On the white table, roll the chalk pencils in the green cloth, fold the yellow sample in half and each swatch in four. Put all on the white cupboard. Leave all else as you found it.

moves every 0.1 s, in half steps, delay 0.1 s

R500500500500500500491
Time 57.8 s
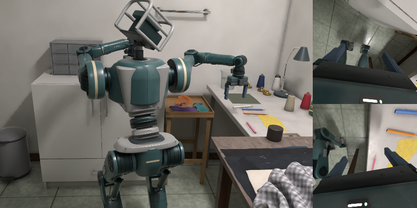C520 R617634642500600500594501533110e555585685 L465617682500600500594501534110e403579645

R502502496500502500500
R505506491500508500487
R510514483500510500500
R515520472500510500491
R518526462500510500500
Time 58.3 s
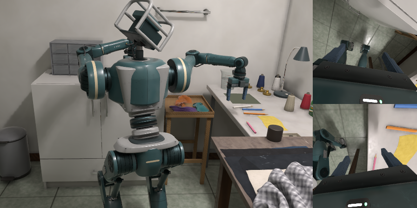C520 R619636639500600500596501528089e557585684 L465617682500600500594500534110e403579645

R523532453500510500491
R524536449500512500500
R526538445500512500491
R528538444500510498500
R530538444500510498491
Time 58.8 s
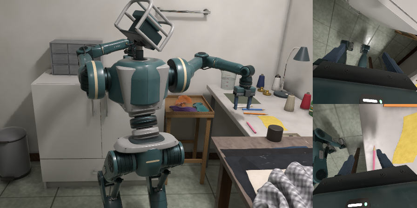C520 R625645625499600500598501518067e570587679 L465617682500600500594500534110e403579645

R528538444500510500500
R526536449500510500490
R521532455500510500500
R520526461500510498491
R515520470500510498500
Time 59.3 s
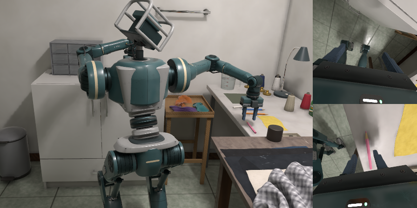C520 R632655611499600500600501508044e583589670 L465617682500600500594500534110e403579645

R510514479500512500500
R505508489500508500500
hold
hold
hold
R500504500500500500496
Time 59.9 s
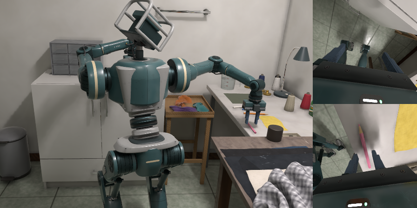C520 R633658607500600500600500502041e588590666 L465617682500600500594501534110e403579645

R500508500500500500493
R502514500
R502518502500500500496
R500520502
R502518502500500500497
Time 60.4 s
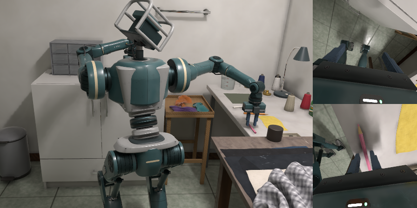C520 R634661607500600500600500502030e588590665 L465617682499600500594501534110e403579645

R502514500
R500510500
hold
hold
hold
R500500500500500500496
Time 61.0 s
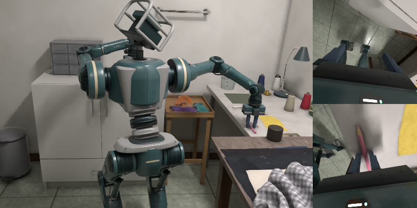C520 R634664607500600500600500502027e589590665 L465617682499600500594501534110e403579645

hold
R500500500500500500496
hold
R500500500500500500496
hold
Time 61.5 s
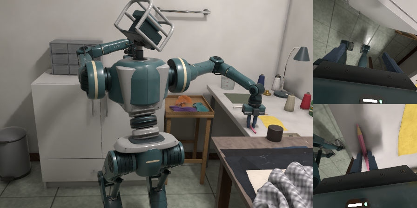C520 R634664607500600500600500502015e589590665 L465617682499600500594501534110e403579645

R500500500500500500496
hold
R500500500500500500497
hold
R500500500500500500497
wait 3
R500492502
R497480504
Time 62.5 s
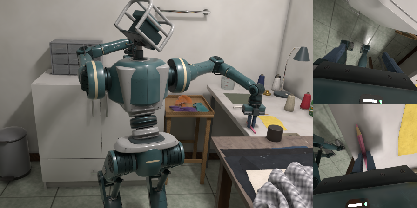C520 R634664607500600500600500502012e589590665 L465617682499600500594501534110e403579645

R495464505
R491452507
R489440507e486502514
R489434509
R489432507
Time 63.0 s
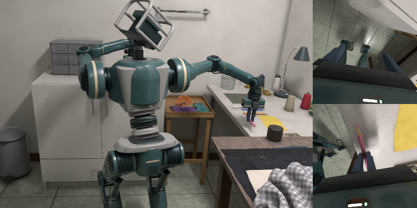C520 R632653609500600500600500502012e585589668 L465617682499600500594501534110e403579645

R489432509
R489438509
R491448507
R493462505
R496474502
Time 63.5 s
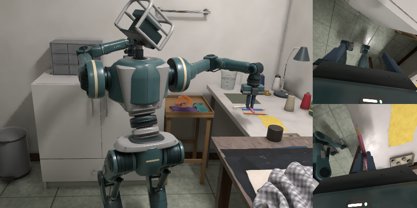C520 R629636612500600500600500502012e582588671 L465617682499600500594501534110e403579645

R498488502
hold
R500500500
hold
hold
R503500496496500498500
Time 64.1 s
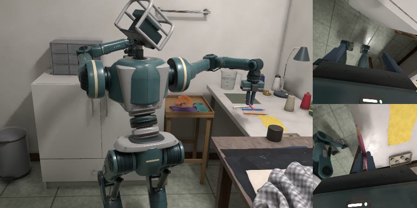C520 R629632612500600500600500502012e582588671 L465617682499600500594501534110e403579645

R512498486487496495500
R521492475476490489500
R530486466466488482500e478506517
R538476463457486477500e470506522
R544464463450482472500e463514527
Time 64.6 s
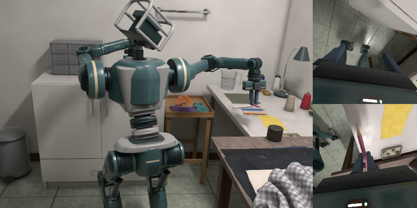C520 R634630606511597480599491510012e580589673 L465617682499600500594501534110e403579645

R546452462446480468500e461522527
R545444470448482466500e461524525
R540438477452484465500e458518523
R535436486458484467500e464518518
R527438493464486472500e471516513
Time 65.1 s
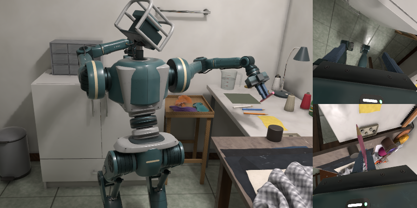C520 R645615598543570443590473535012e570594679 L465617682499600500594501534110e403579645

R520448498473490477500e479508509
R512464499482492484500e485500506
R506482499491496493500
hold
hold
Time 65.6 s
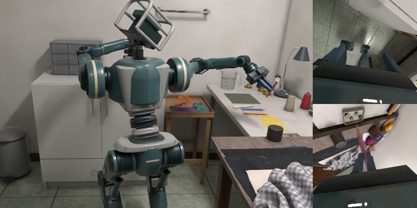C520 R649605597556552436582468547012e564596682 L465617682499600500594501534110e403579645

hold
Re500492500
Re494478503 Le500504500
R500500502e492468503
R500498502498500498500e488464503
R502486514487494495500
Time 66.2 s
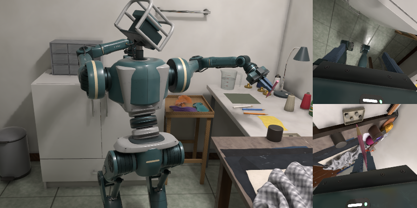C520 R649605597556552435583469547012e564592682 L465617682500600500594501534110e403579645

R503474528477488491500
R502470536471486489500
R500474536469486490500
R498478536469486492500
R496480537469486492500
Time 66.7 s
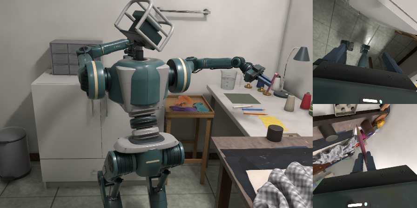C520 R650599604566533433575474561012e554597685 L465617682499600500594501534110e403580645

R496482537467486492500
R494486537467486492500
R492488537467486492500
R490490537469486492500
R490492533469488492500
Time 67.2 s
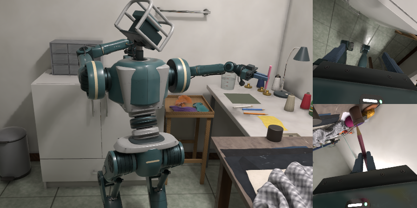C520 R649595614577507436564491576012e543610686 L465617682499600500594501534110e403580645

R490496531469488494500
R487500530471488493500
R487500530471490493500
R487502530469490494500
R485504528469490494500
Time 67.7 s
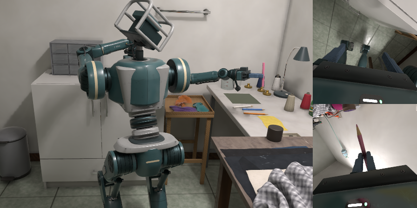C520 R646593623583485446555510583012e534624683 L465617682499600500594501534110e403580645

R485506526471490495500
R485506526471490495500
R483508524469490494500
R483512522469488494500
R482514520469490496500
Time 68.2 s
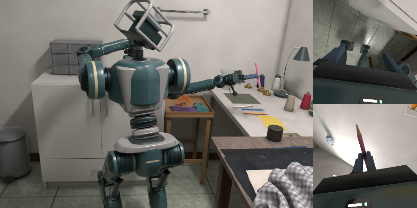C520 R642595631586467462548532581012e526639674 L465617682499600500594501534110e403580645

R480512520469490496500
R482514520469490496500
R480516518469490496500
R480520515469490496500
R480520515469490496500e483560411
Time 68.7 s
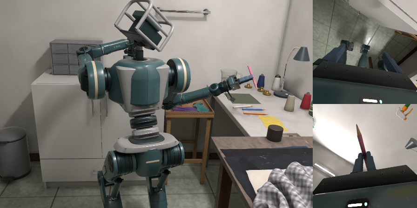C520 R636599637587455483542554573012e520651661 L465617682499600500594501534110e403580645

R479520513467492496500e487556405
R479518513469490494500e486540419
R484500522473488489500e498524450
R490476535478486483500e516512482
R495454545481484478500e534510496
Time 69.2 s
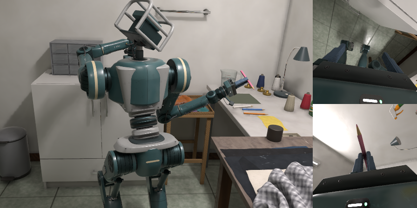C520 R631603641585448506539571559012e516663641 L465617682499600500594501534110e403580645

R496442551485482474500e548510494
R494442553487482473500
R492448549487484475500
R487450546487484477500
R485452546487484477500
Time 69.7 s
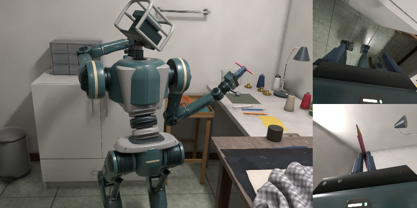C520 R629589655569432527547569555012e528666639 L465617682499600500594501534110e403580645

R481454547487484475500
R477456547487486475500
R473460545485486476500
R471462546485486474500
R471464546485484474500
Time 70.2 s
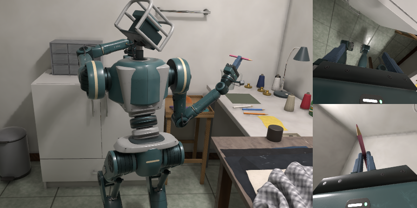C520 R624576668547424545555565553012e541667636 L465617682500600500594501534110e403580645

R467466546485484476500
R465470542485486476500
R463474543485486474500
R461478543483486474500
R459480543483486474500
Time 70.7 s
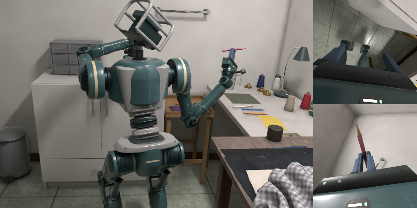C520 R615567680521423561562558552012e554665634 L465617682500600500594501534110e403580645

R458484539483486474500
R458488537485488474500
R475494523490492483500
R491498509
hold
